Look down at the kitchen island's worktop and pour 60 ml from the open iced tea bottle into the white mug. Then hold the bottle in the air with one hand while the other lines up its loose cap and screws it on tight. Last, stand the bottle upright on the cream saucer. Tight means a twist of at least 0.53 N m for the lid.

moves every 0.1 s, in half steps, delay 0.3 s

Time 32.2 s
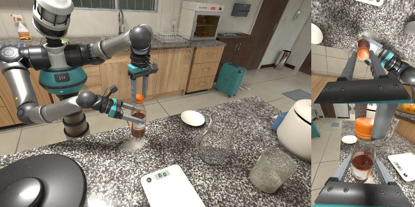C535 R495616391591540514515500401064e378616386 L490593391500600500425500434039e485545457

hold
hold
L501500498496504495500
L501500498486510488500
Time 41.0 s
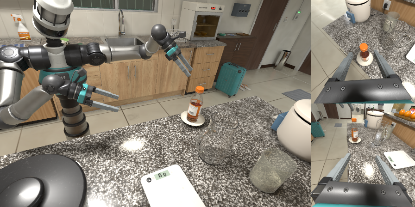C535 R469600390590540516517501402080e360616377 L548579437570568479471500404066e490578502

L500500500
hold
hold
hold
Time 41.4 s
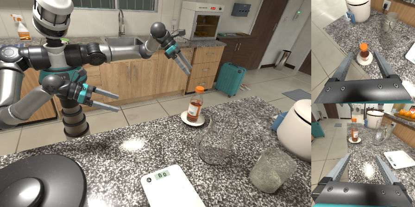C535 R469600390590540516517501402080e360616377 L547578437570568479471500404066e490578502

hold
hold
hold
hold
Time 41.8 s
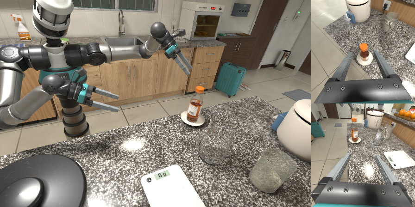C535 R469600390590540516517501402080e360616377 L547578437570568479471500404066e490578502

hold
hold
hold
hold
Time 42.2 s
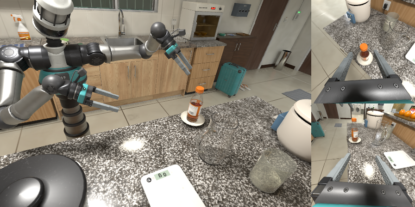C535 R469600390590540516517501402080e360616377 L547578437570568479471500404066e490578502

hold
hold
hold
